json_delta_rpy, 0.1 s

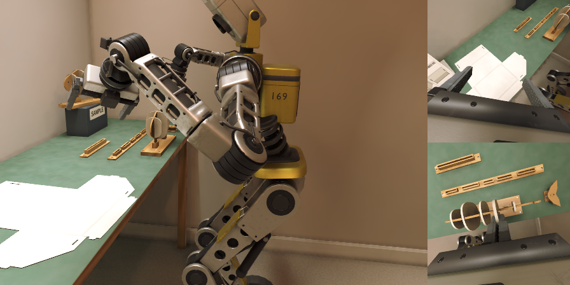R 369 -307 188, 33 0 -94, 0 -100 0, 4. L 363 369 276, 57 -50 -65, -79 -55 -27, 110. Base. Camera -3 1155 443, 11 -95 -28, -99 -13 4

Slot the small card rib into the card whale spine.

{"right": {"position": {"x": 0.8, "y": -0.3, "z": -2.3}, "grip": 0.00}}
